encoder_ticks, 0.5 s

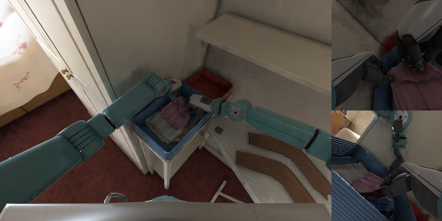R joints 44 43 -68 92 77 -15 -25, 501 -97 903, 26 35 -90, 55 72 43, 0, tips 13 39 125, 22 48 125, 2 49 126. L joints 47 0 -51 66 21 -54 19, 570 -45 903, 7 -7 -99, -86 49 -10, 0, tips 14 -37 126, 22 -51 126, 6 -52 126. Torso joints 391. Base. Head 0 54. Camera 115 0 1438, 58 0 -81, 0 -100 0
2544,2538,1270,3098,2924,1874,1765,0,13,39,125,22,48,125,2,49,126,2584,2052,1472,2798,2291,1432,2261,0,14,-37,126,22,-51,126,6,-52,126,391,0,0,2048,2047,2667

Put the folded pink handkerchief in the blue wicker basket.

2559,2533,1261,3068,2956,1862,1739,0,19,73,108,18,27,114,5,36,118,2599,2027,1472,2739,2292,1461,2251,0,19,-74,108,18,-28,114,5,-40,119,391,0,0,2048,2047,2667
